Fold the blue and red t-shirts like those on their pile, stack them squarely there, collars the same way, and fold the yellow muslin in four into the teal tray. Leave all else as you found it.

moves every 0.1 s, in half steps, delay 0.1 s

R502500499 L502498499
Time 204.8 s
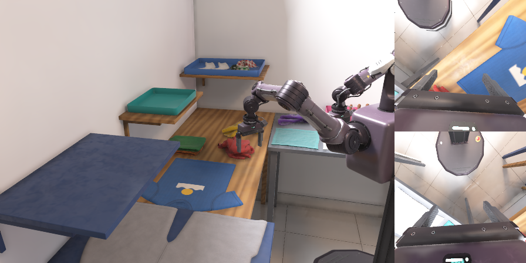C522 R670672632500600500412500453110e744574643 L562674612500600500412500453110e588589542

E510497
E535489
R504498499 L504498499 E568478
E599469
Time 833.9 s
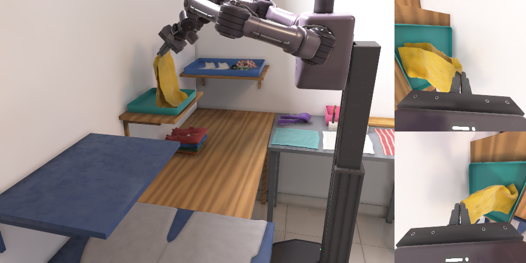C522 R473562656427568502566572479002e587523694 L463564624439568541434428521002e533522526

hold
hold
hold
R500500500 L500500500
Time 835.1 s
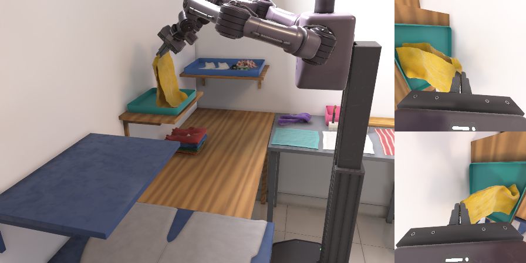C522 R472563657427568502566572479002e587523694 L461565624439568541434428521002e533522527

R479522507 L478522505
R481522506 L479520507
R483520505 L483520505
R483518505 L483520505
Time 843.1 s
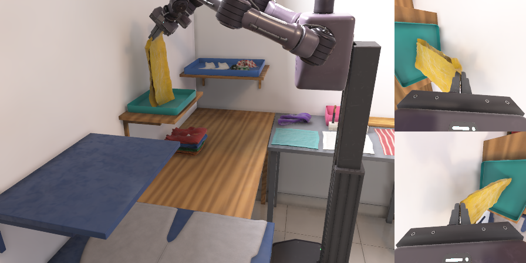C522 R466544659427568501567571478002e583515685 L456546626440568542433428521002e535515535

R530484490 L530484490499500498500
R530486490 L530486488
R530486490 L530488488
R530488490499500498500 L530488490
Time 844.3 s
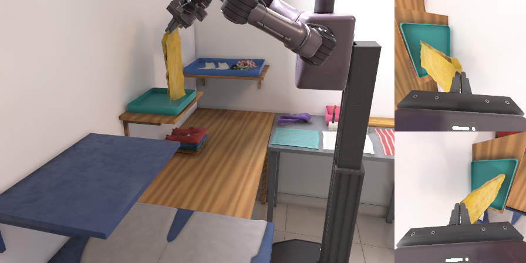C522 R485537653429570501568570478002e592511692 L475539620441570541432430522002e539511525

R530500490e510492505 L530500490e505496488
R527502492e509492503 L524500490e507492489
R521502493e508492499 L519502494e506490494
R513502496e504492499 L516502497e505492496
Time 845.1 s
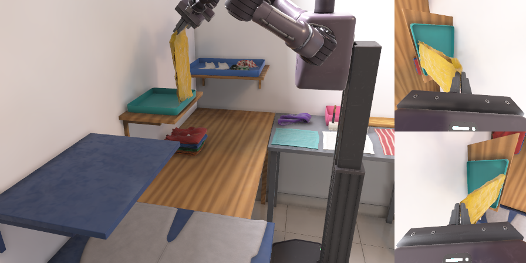C522 R492538650429570500568570478002e598507694 L482540618441570541432430522002e541508520

R504498499
hold
hold
hold
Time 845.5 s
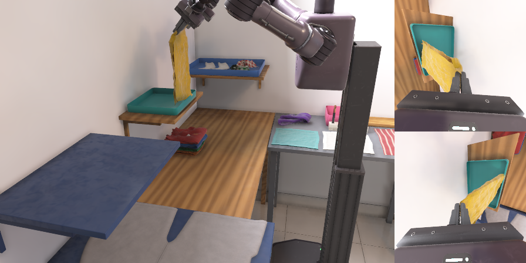C522 R492538650429570500568570478002e598507694 L482540617441570541432430522002e541508520

hold
R502498499
hold
R501498497
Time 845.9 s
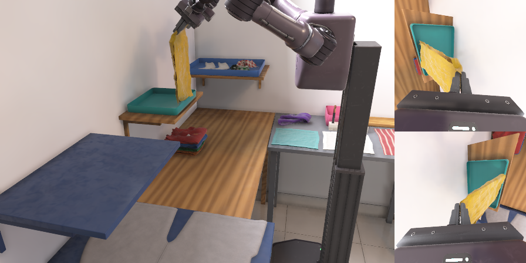C522 R492538650429570500568570478002e598507694 L482540618441570541432430522002e541508520

hold
hold
hold
hold
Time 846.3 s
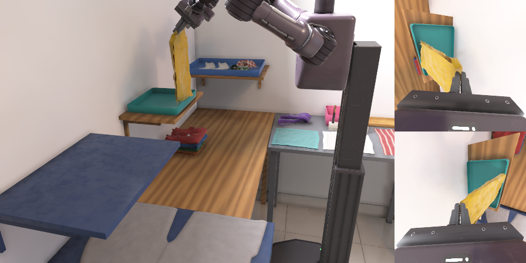C522 R492538650429570501568570478002e598507694 L482540617441570541432430522002e541508520

hold
R504496499 L502496499
R504492499e501488491 L502492499
R502488499e503482489 L504486499
R502484499e500484487 L504484499
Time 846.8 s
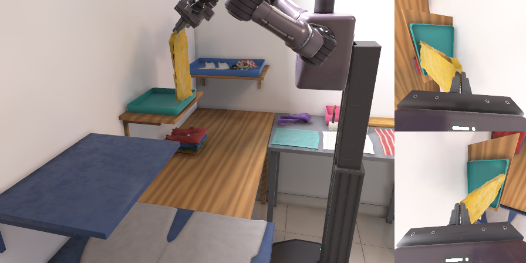C522 R492537650429570501568569478002e598506693 L482539618441570541432430522002e541508520

R500484500 L503482501
R499484503502502499500 L501484502e506486511
R497488503 L498486501e509482508
R494492502 L496492501e507488508
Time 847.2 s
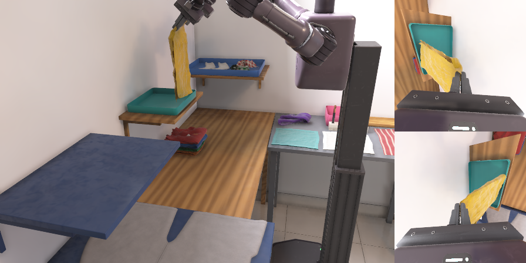C522 R491533651429570502568569478002e599503692 L481535618441570541432430522002e542506521

R492494502 L496494501
R490494503 L496494501
R489496504 L496496501
R488498502 L496498501
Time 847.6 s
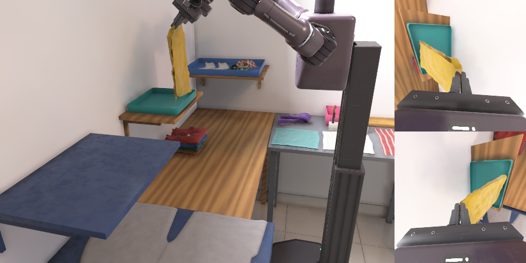C522 R489532651429570502568569478002e598503690 L480534618441570541432430522002e543504522

R490498503 L496498501
R496498501 L498498501
R500498500
hold
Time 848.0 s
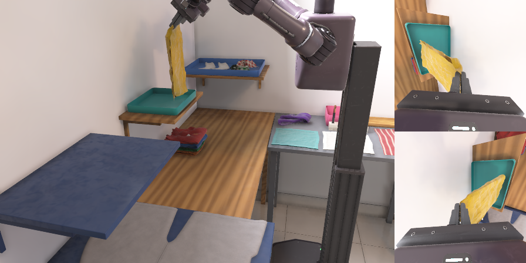C522 R486532652429571502569569478002e596503689 L478534619441570541432430522002e543504523

hold
L504498499499500498500
hold
hold
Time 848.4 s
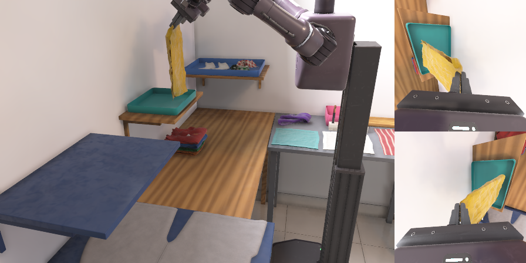C522 R486532652429570502568569478002e596503689 L479534619442571541431431522002e543504523

hold
hold
hold
R504502499 L503502497
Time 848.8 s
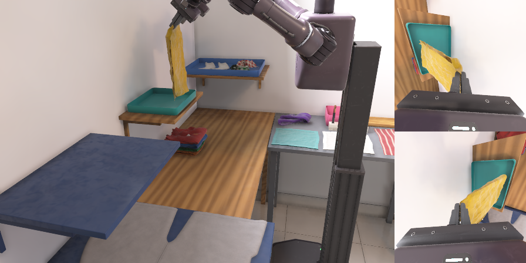C522 R486532652429570502568569478002e596503689 L479534619442571541431431522002e543504523

R504508499 L503508495
R501514497 L501514496
R499518496498498501500 L499520498501502502500
R497522499 L497524499
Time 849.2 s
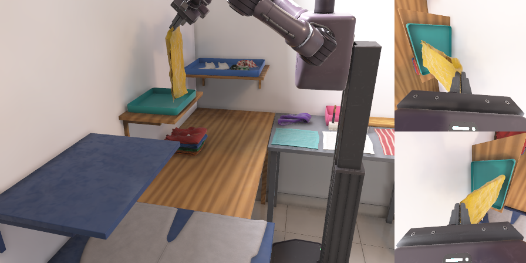C522 R486535652429570501569569478002e596503689 L478536618442570541431431522002e543505523

R498526501 L497526499
R496528501 L496526499
R494526500 L494526500
R492522502 L490522503
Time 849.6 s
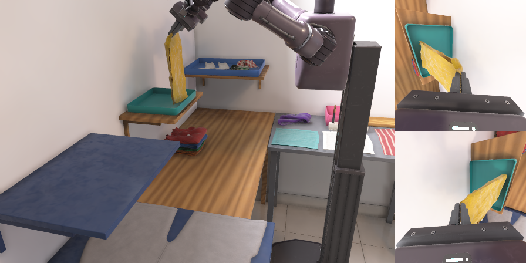C522 R484541652429570500569569478002e595506691 L477542618442570541432430522002e541508521

R489518504 L487518506
R483516505 L483514507
R479514507 L479514507
R479514507 L479514507
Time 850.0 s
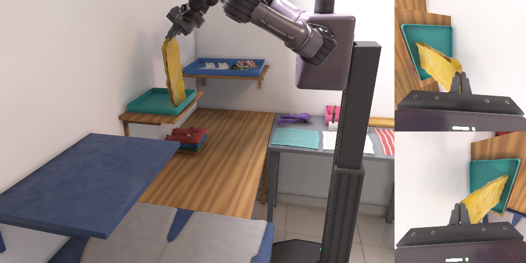C522 R481545653429570501569569478002e593509691 L473547620442570541432430522002e539510522

R481514506 L478514505
R483514505 L481514506501498502500e495504516
R483514505501500502500 L483516505
R485516505 L483514505501500502500
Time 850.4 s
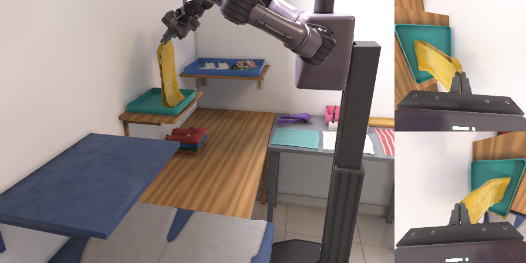C522 R475549655429570500569569478002e590510690 L467550622441570541432430522002e538511525

R485518507 L483516505
R483518507501500502500e486506490 L483516505
R483516505 L481518506501500502500
R485516505 L483518505
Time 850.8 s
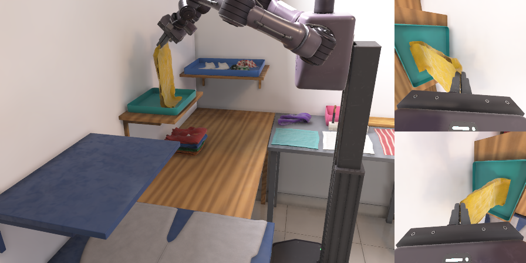C522 R471553656428569501568570478002e588512689 L462555623441569541433429522002e536514528

R485518505 L485518505
R485518505501500502500 L485518505
R485518505 L483518505501500502500
R485520507 L485518505
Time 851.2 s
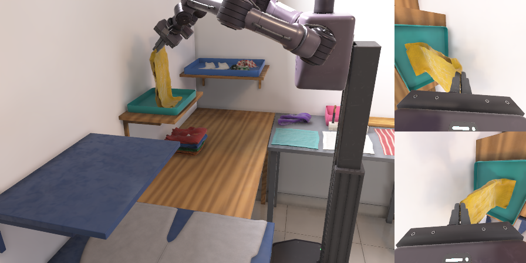C522 R466558658428569501567571479002e585515688 L458559625440569541433429522002e535516530

R489518504 L487518504
R494510500 L492510502
hold
hold
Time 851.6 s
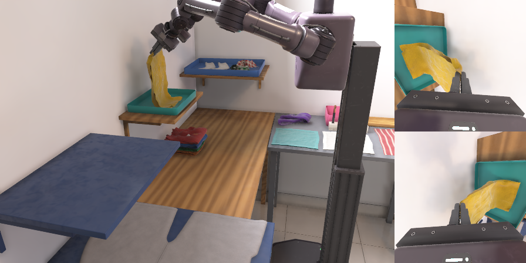C522 R464561658428569501567571479002e584516687 L455562626440568541434428522002e534518531

hold
hold
R497508503 L494508502
R487518504 L485518505
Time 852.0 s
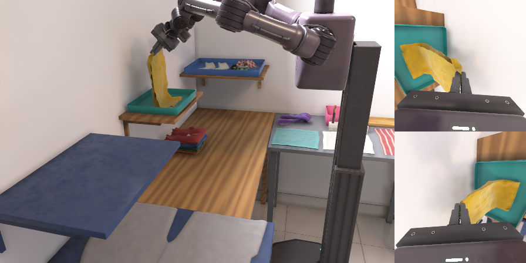C522 R464560658427569501567571479002e584516687 L455562625440568542434428521002e534518531

R483522505501500502500 L483522505
R483520505 L483520505501500502500
R487520504 L485518505
R489518504 L487518504
